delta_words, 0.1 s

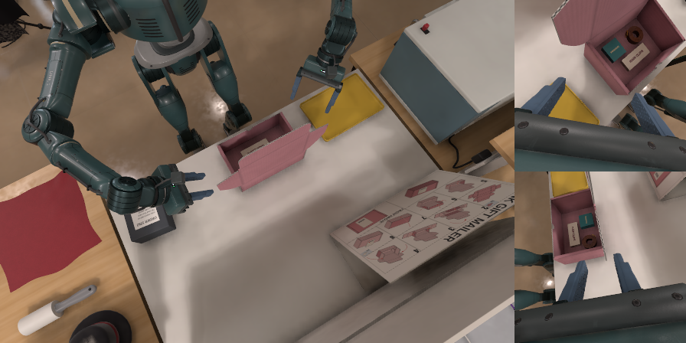R -168 742 205, 61 73 30, 47 -3 -88, 40. L 126 799 474, -28 84 -47, -92 -8 39, 100. Base. Camera 1826, -4 95 31, 100 4 0

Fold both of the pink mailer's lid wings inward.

R down 1 near 1 tipaway 0 L right 22 up 15 near 13 tipnear 3 cw 10 close 16
